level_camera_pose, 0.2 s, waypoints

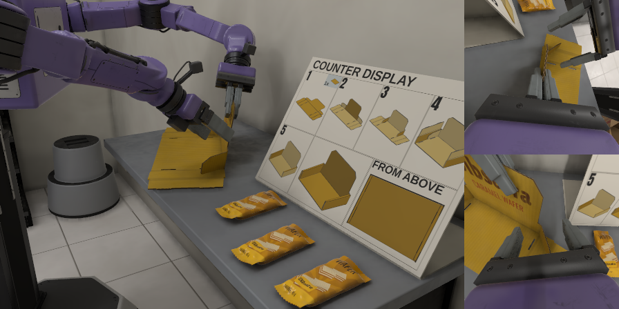R -38 288 902, 65 67 36, 62 -20 -76, 80. L -1 262 991, -10 76 -64, -98 -18 -6, 7. Base. Camera 386, 0 35 94, 100 0 0
R491572475565567536562480424080 L500566498490576436402482494007 B500500500

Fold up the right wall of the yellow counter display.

R491572476 L501566496492577436402482491000
